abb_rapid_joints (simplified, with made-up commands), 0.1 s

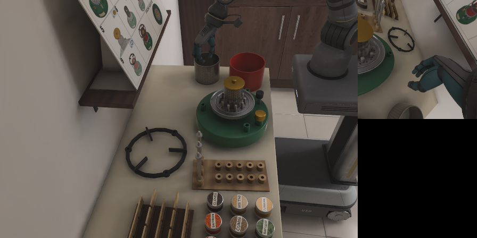R joints -50 20 -46 94 39 48 -47, 521 143 196, -8 -5 -100, 81 57 -10, 21, tips 13 23 105, 20 56 105, 6 57 106. Torso joints 498. Base. Camera 427 1001 775, 17 -68 -71, -98 -16 -9
MoveAbsJ [-49.6,20.1,-46.2,94.1,38.7,48.1,-46.7], v10, fine, tool0;
g_MoveTo 20.9;
Set_thumb [13.2,22.7,104.5];
Set_index [20.2,55.9,105.5];
Set_middle [5.8,56.5,105.5];
Set_torso [498.3];
Set_base [0.0,0.0,0.0];

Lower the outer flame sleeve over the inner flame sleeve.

MoveAbsJ [-35.7,30.3,-43.9,87.0,46.1,52.3,-55.3], v600, fine, tool0;
g_MoveTo 21.3;
Set_thumb [13.3,22.8,104.5];
Set_middle [5.8,56.6,105.5];
